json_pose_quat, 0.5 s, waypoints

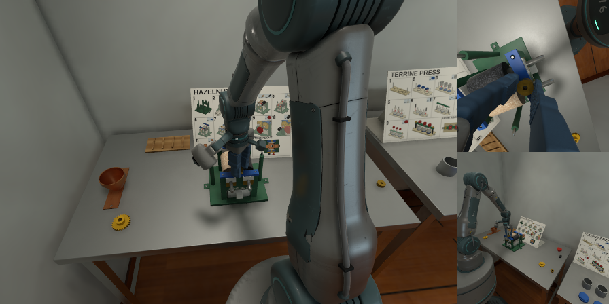R 436 83 156, 0 0 -100, -76 65 0, 27. Base. Camera -80 147 713, 74 -6 -67, -9 -100 -2
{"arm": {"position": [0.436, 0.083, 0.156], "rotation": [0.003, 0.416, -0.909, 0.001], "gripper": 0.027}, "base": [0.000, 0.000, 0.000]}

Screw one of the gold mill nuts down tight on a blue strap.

{"arm": {"position": [0.450, 0.087, 0.155], "rotation": [0.001, -0.170, -0.985, 0.003], "gripper": 0.000}}
